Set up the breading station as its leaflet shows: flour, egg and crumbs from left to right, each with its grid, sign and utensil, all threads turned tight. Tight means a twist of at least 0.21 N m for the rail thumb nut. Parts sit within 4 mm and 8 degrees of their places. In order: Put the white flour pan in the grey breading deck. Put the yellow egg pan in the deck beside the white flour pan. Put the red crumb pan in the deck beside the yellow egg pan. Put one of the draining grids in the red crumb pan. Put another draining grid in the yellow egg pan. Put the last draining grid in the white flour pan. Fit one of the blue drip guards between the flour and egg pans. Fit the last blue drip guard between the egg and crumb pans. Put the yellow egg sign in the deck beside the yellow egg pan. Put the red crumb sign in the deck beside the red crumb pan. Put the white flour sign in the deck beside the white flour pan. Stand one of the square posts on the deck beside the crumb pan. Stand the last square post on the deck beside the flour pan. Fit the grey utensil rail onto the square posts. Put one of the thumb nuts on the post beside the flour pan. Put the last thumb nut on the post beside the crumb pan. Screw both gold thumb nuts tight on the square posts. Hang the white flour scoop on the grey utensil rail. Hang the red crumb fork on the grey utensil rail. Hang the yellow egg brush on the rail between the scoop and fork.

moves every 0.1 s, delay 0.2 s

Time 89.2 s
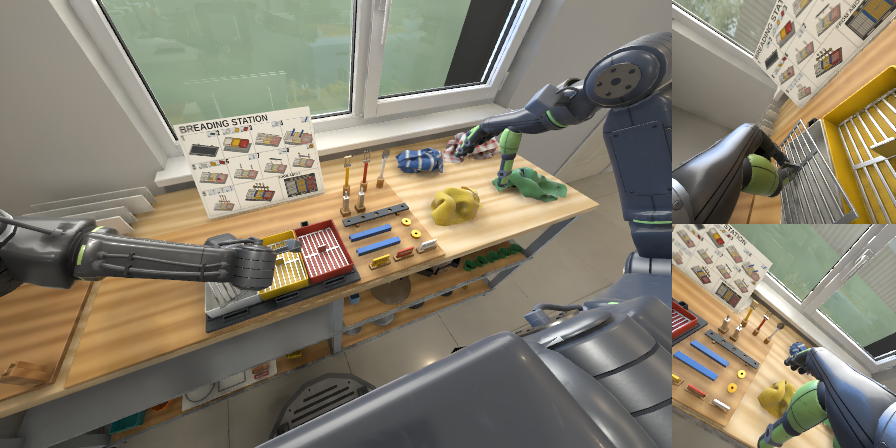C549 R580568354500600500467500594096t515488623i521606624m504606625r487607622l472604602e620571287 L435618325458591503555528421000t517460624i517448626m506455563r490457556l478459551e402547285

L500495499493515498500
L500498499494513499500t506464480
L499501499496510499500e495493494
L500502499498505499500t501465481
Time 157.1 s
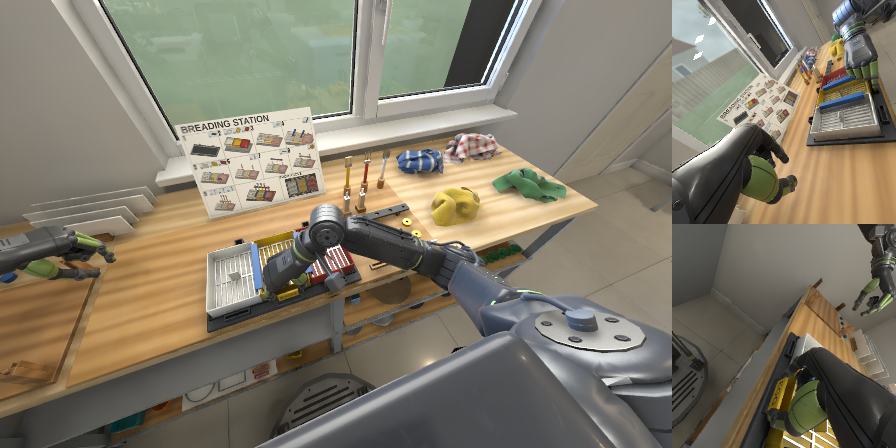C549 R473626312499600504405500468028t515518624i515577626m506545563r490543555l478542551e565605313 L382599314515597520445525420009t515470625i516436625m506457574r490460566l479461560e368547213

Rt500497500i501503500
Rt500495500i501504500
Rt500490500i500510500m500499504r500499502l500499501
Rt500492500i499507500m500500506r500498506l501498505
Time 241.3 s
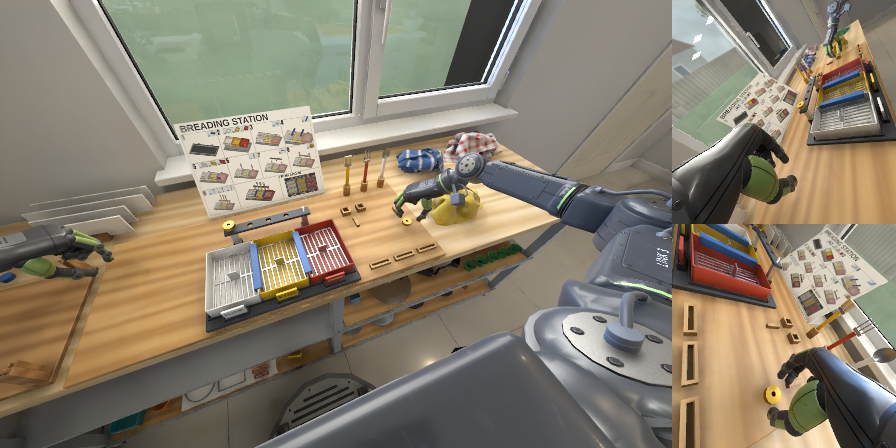C549 R561627376500600500410500543042t515518624i524575625m507575625r490540566l478539559e614562302 L381598314513597520444524420009t515470625i516436625m506457574r490460566l479461560e367547213

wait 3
R499503499501500500500
R498507499
R498509499
R500509499
R500507499
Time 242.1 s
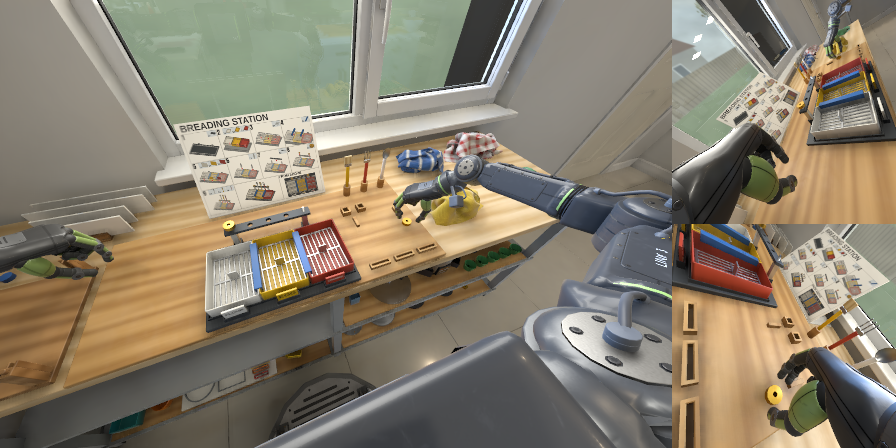C549 R561629376500600500410500543042t515518624i524575625m507575625r490540566l478539559e613562302 L381598314513597520445524420009t515470625i516436625m506457574r490460566l479461560e367547213

R500505499
R500503499
R500502499
hold
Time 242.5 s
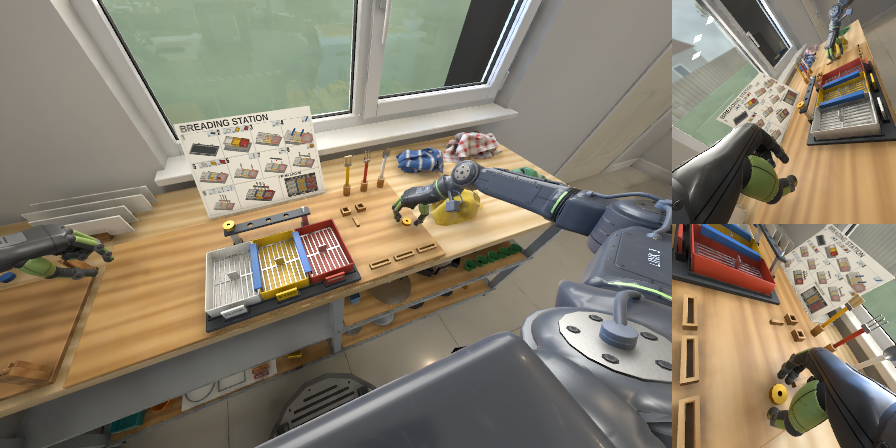C549 R560632376500600500410500543042t515518624i524575625m507575625r490540566l478539559e613564302 L381598314513597520445524420009t515470625i516436625m506457574r490460566l479461560e367547213

R501499500
hold
hold
Rt500505500i500496500m500496500
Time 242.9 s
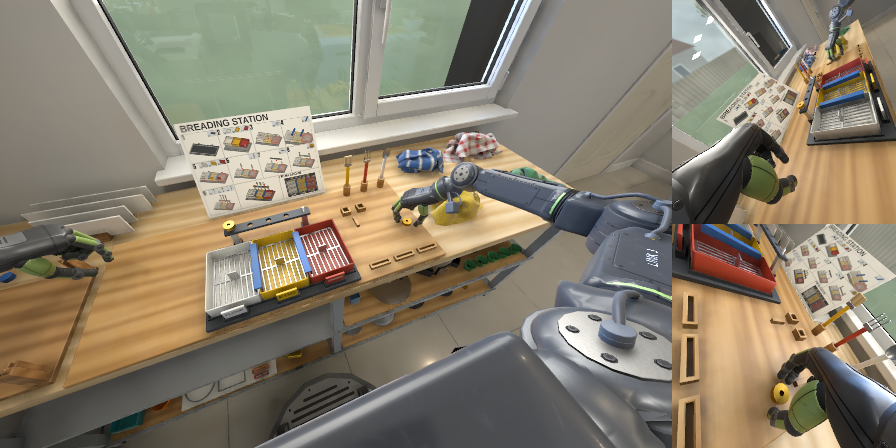C549 R561633376500600500410500543042t515518624i524575625m507575625r490540566l478539559e613564302 L381598314513597520444524420009t515470625i516436625m506457574r490460566l479461560e367547213

hold
R500499499t499505500i500496500m500496500
Rt499504500i500496500m500496500
Rt500504500i500496500m500496500
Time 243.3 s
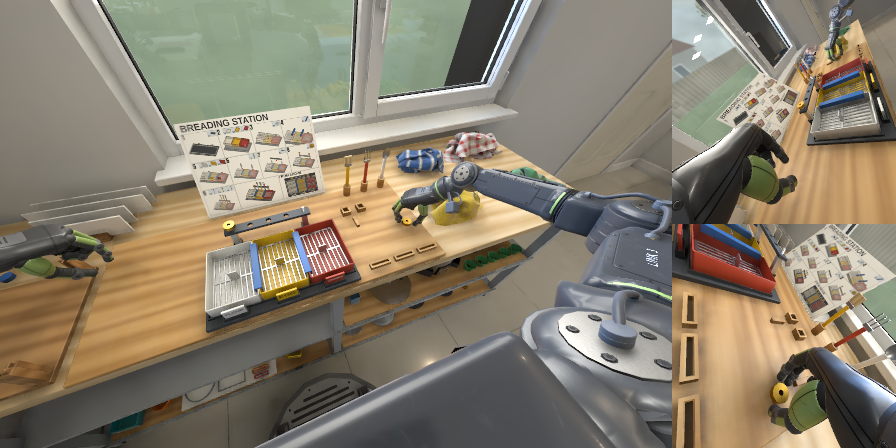C549 R561633376500600500410500543034t515522624i524571625m507571625r490540566l478539559e613564302 L381598314513597520445524420009t515470625i516436625m506457574r490460566l479461560e367547213

Rt500504500i500496500m500496500
Rt500504500i500496500m500496500
Rt500499500i500496500m500495500
Rt500501500i500501500m499500500
Rt501508498i499499499m500498499r500500499
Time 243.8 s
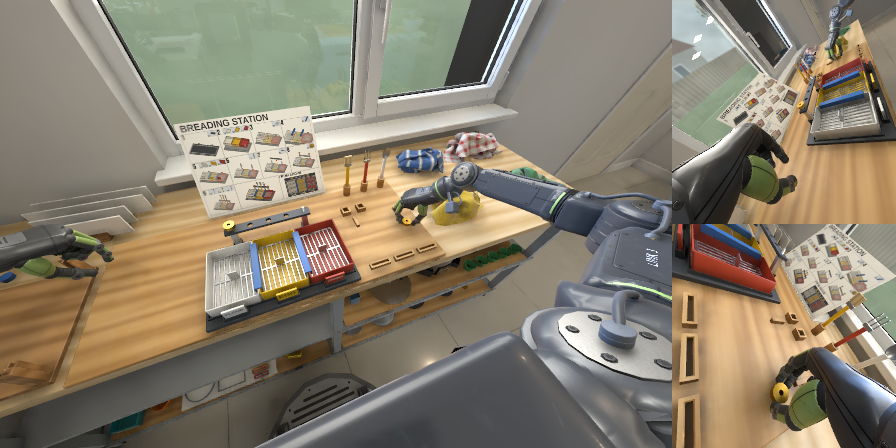C549 R561633376500600500410500543025t515526625i524566625m507566625r490540566l478539559e613564302 L381598314513597520445524420009t515470625i516436625m506457574r490460566l479461560e367547213

Rt501516496i499495499m500496498r500500497l500500497
Rt501518495i499492498m500492497l501500497
R500497499500499500500r500500497
R500487499500497500500i499491498m499491497r500500497l501501498
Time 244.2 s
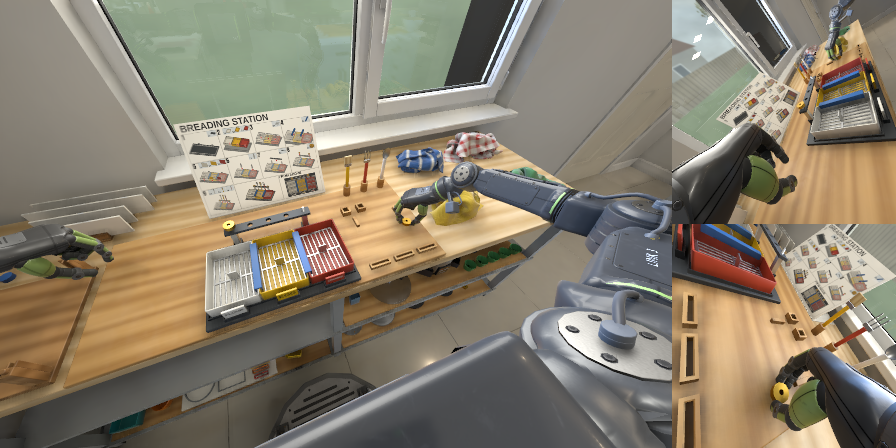C549 R561633376500600500410500543023t515528624i524566625m507566625r490540564l478539557e613564302 L381598314513597520445524420009t515470625i516436625m506457574r490460566l479461560e367547213

R498474500500494500500r500500497l501501498
R493460499500488500500r500500497l500500498
R485452498500483500500i498492498r500500497l500500498
R471452496500480500500
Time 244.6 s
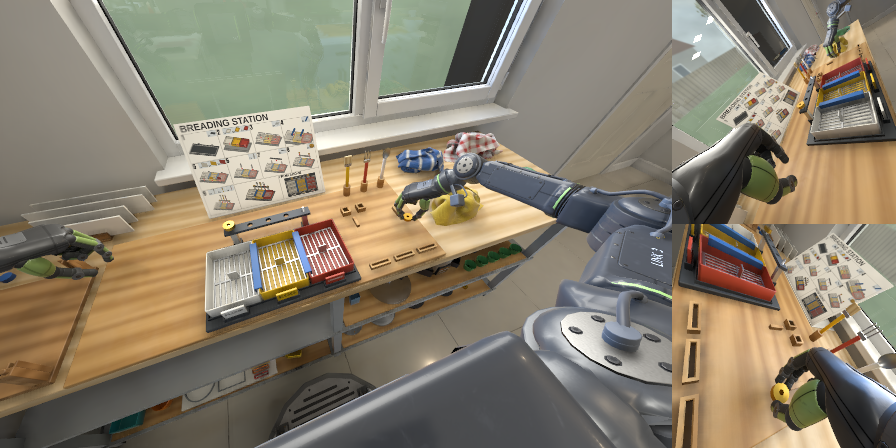C549 R560626376500600500407500537022t515528624i524565625m506565625r490540561l479540555e613563302 L381598314513597520444524420009t515470625i516436625m506457574r490460566l479461560e367547213

R459457495500479500500m500492497r500501498l500501498
R450466494500478500500e473498528
R445476493499478500500e466497532
R441485492499478500500r499501499l500501499
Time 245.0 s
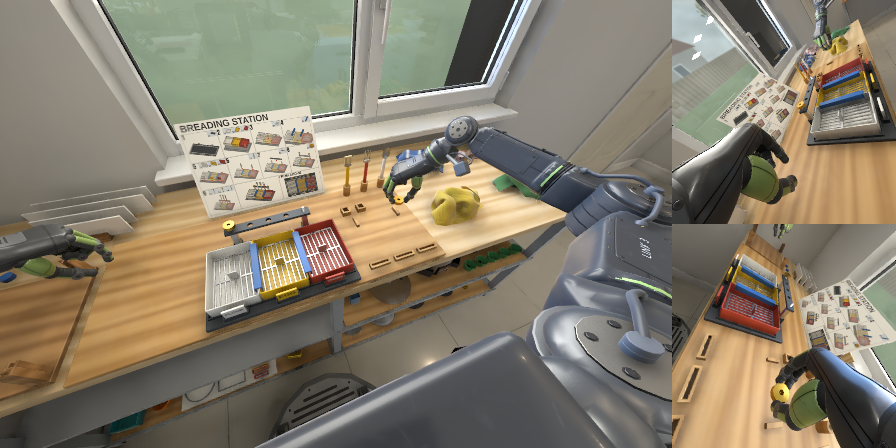C549 R546607374500600501400500507022t515528624i523565625m506565625r491541558l479541552e608561309 L381598314513597520445524420009t515470625i516436625m506457574r490460566l479461560e367547213

R439491492500478500500
R440495492500479500500
R440497492500479500500r500501499
R440499492500479500500e442500522
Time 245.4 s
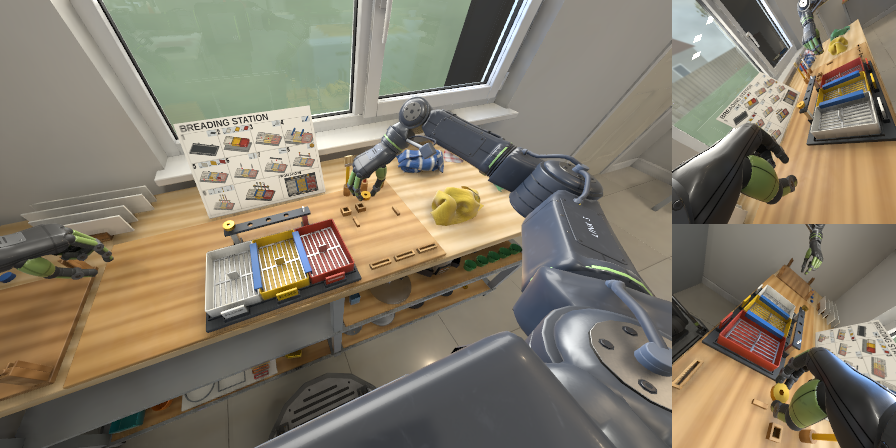C549 R520601372500600500404500474022t515528624i523565625m506565625r490542557l478542551e592561323 L381597314513597520444524420009t515470625i516436625m506457574r490460566l479461560e367547213

R441499492500479501500e438496519
R447499493500481501500
R453500493501483500500
R465502495501487500500
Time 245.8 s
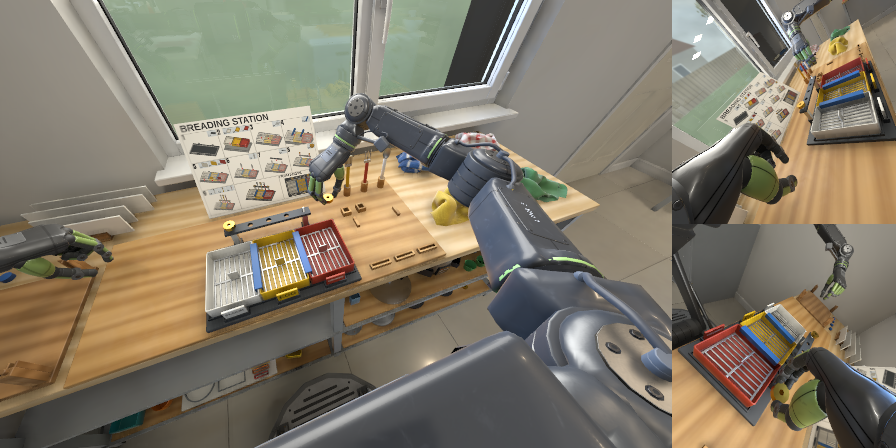C549 R494601369500600499417500445022t515528624i523565625m506565625r490542556l478542551e567561332 L381598314513597520445524420009t515470625i516436625m506457574r490460566l479461560e368547212

R475503496500490500500
R488502498500495500500
hold
R502499499501500501500
